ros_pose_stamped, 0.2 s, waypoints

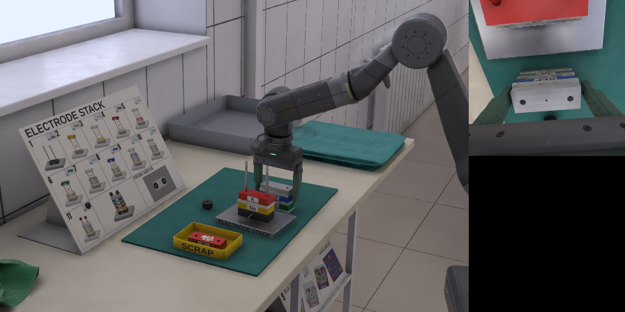R 583 -174 48, 0 0 -100, 91 -41 0, 94. Camera 446 1399 739, 14 -92 -35, -99 -15 0
pose: {position: {x: 0.5832, y: -0.1744, z: 0.0484}, orientation: {x: -0.839, y: -0.545, z: -0.001, w: 0.001}}
gripper: {position: 0.0939}

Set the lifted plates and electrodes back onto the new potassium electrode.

pose: {position: {x: 0.5831, y: -0.1751, z: 0.0229}, orientation: {x: -0.836, y: -0.548, z: 0.000, w: -0.001}}
